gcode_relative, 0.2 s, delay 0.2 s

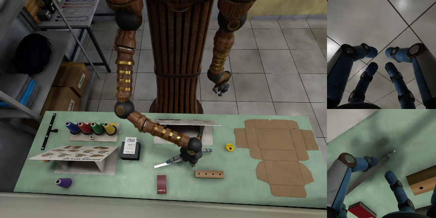R 584 93 808, -1 -1 -100, 95 30 -1, 27, tips 0 -24 179, 146 0 158, 0 23 178, -146 0 158. L -177 442 425, 0 0 -100, 0 -100 0, 30, tips 0 24 178, 25 0 179, 0 -25 179, -25 0 179. Base. Camera 840 -4 1975, -46 -7 -89, -6 100 -5

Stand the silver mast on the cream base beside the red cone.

T1 G91 G1 X0.1 Y0.2 Z-10.6 A0.0 B0.0 C0.0 S27.2
T2 G91 G1 X0.0 Y0.0 Z0.0 A0.0 B0.0 C0.0 S30.2
